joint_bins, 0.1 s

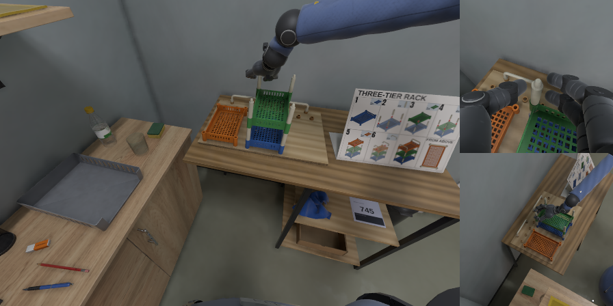R joints 118 36 -123 104 -47 -31 -119, 993 -190 247, 80 0 -60, 1 -100 2, 29, tips 0 -26 177, 15 25 178, -15 25 178. Torso joints 652. Base. Camera 138 -9 629, 69 -3 -72, -5 -100 0

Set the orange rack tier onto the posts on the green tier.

133 127 129 127 125 133 130 50 128 128 128 128 128 128 128 128 128 128 128 128 128
